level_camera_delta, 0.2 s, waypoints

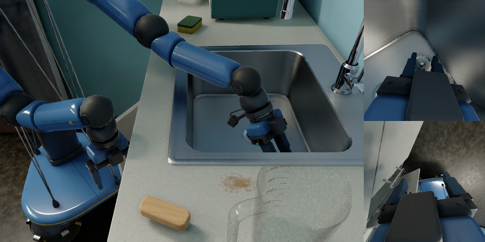R -207 637 516, 0 100 0, -76 0 -65, 94. L 237 578 505, 43 80 -43, -70 0 -71, 40. Camera 1386, -2 66 75, 100 3 0

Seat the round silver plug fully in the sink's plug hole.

R500501500 L498508502
